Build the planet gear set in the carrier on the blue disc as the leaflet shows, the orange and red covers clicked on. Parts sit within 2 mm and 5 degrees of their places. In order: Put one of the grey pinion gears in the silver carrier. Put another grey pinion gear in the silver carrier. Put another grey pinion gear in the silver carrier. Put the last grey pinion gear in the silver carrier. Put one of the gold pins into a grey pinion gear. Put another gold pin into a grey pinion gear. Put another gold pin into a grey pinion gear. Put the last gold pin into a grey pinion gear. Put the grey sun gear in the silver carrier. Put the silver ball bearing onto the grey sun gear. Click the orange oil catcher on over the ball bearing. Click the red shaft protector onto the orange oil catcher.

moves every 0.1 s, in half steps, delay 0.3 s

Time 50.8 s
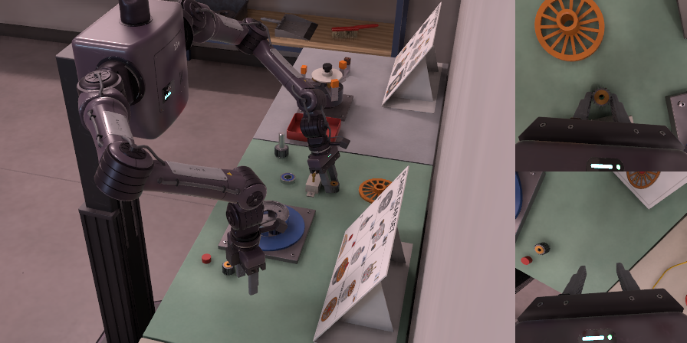C536 R484789537500600500544500410056e427682507 L549818669528594481445500417034e485718734

L498426499500508500500
L492416499500512500500
L472432489500514500500
L448460479500516500500
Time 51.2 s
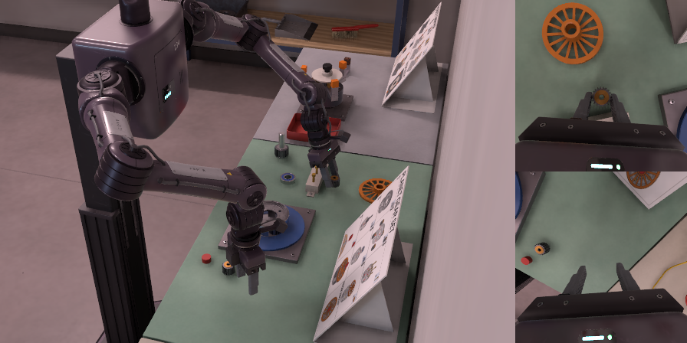C536 R484789537500600500544500410056e427682507 L548806669528594480441500419034e485714737

L422488468500518500500
L403504458500520500500
L395510455500520500500
L393510456500520500500
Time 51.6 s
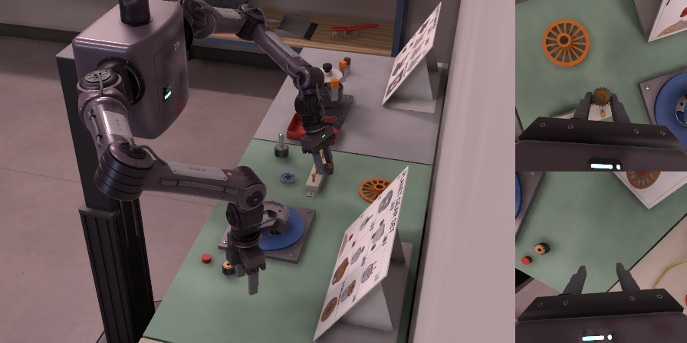C536 R484789537500600500544500410056e427682507 L538799665526594477433500426034e482709741

L393510456500520500500
L393510454498520499500
L394510457497520501500
L396512458499520502500
